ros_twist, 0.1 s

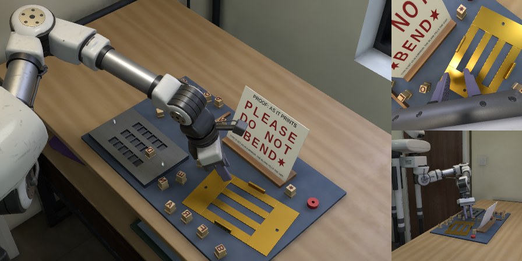R 656 -205 62, 24 -30 -92, -76 -65 1, 30. Base. Camera -46 -636 1036, 56 41 -72, 59 -81 0

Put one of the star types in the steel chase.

twist: {linear: {x: 0.068, y: -0.264, z: 0.002}, angular: {x: -0.33, y: -0.49, z: 1.33}}
gripper: {position: 0.030}
cmd_vel: {linear: {x: 0.000, y: 0.000}, angular: {z: 0.00}}
